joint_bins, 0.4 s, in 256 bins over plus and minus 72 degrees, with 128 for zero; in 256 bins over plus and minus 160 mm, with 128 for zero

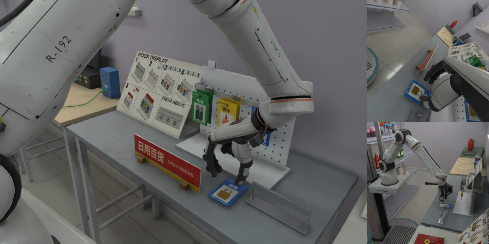R joints 23 38 97 -117 -72 64, 594 -85 75, 8 -1 -100, 8 100 0, 51, tips 21 30 177, 33 102 178, 9 103 178, -14 57 93, -30 55 84. Torso joints 561. Base. Camera -4 -363 542, 73 53 -43, 59 -81 1

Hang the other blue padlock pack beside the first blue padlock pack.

128 135 122 126 123 134 96 128 128 128 128 128 128 128 128 128 128 128 128 128 128 128 128 128 128 128
